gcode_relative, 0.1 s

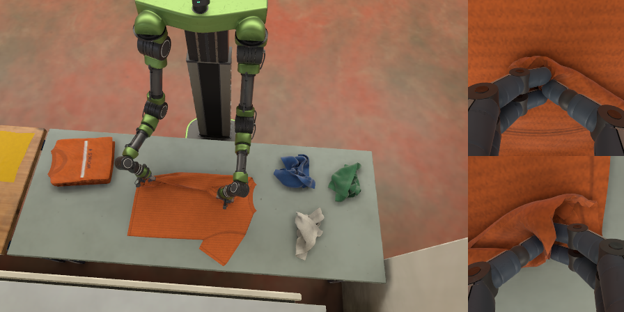R 539 -310 834, 0 1 -100, -9 -100 -1, 1, tips 0 -9 143, 12 8 144, -12 9 144. L 625 142 837, -1 0 -100, -8 -100 0, 0, tips 0 5 142, 12 -4 144, -12 -5 144. Base. Camera 1137 192 2599, -40 -1 -91, -6 100 2

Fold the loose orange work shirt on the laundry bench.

T1 G91 G1 X-3.5 Y0.0 Z0.0 A0.0 B0.0 C0.0 S0.0
T2 G91 G1 X0.0 Y0.0 Z-0.5
